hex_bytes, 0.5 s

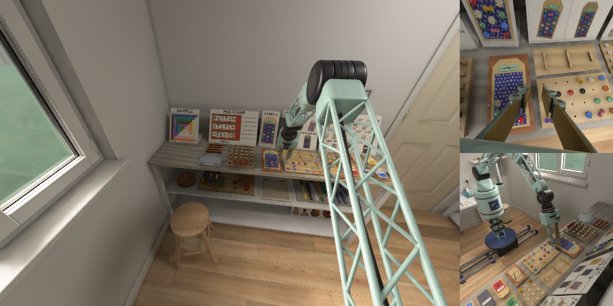R 384 754 995, 14 92 36, 93 1 -38, 33. Base. Camera 821, 0 59 81, 100 0 0

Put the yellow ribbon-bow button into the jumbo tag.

9C2BDB8BA6407F8BF4D03800800800
